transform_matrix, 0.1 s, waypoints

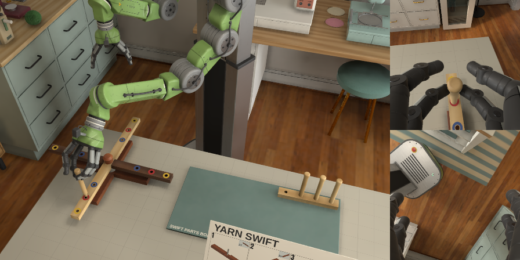R 335 -187 1066, 5 4 -100, 84 -54 2, 126, tips 18 -74 147, 18 74 147, -18 74 147, -18 -74 147. L 730 199 1041, 73 29 -62, 36 -93 -1, 29, tips 18 22 147, 18 -22 147, -18 -13 148, -18 13 148. Base. Camera 968 1012 1991, -47 -52 -71, -74 68 -1
right matrix: 0.538 0.841 0.046 0.335 0.841 -0.540 0.036 -0.187 0.055 0.019 -0.998 1.066; gripper: 0.126; thumb: 0.018 -0.074 0.147; index: 0.018 0.074 0.147; middle: -0.018 0.074 0.147; ring: -0.018 -0.074 0.147
left matrix: 0.583 0.359 0.728 0.730 0.217 -0.933 0.286 0.199 0.783 -0.009 -0.623 1.041; gripper: 0.029; thumb: 0.018 0.022 0.147; index: 0.018 -0.022 0.147; middle: -0.018 -0.013 0.148; ring: -0.018 0.013 0.148
base: 0.000 0.000 0.000

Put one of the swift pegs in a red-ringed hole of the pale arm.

right matrix: 0.539 0.841 0.044 0.336 0.841 -0.540 0.036 -0.188 0.054 0.018 -0.998 1.065
left matrix: 0.584 0.359 0.728 0.731 0.217 -0.933 0.286 0.199 0.782 -0.009 -0.623 1.040; gripper: 0.028; index: 0.018 -0.023 0.147; middle: -0.018 0.001 0.142; ring: -0.018 -0.002 0.142
base: 0.001 0.000 -0.001
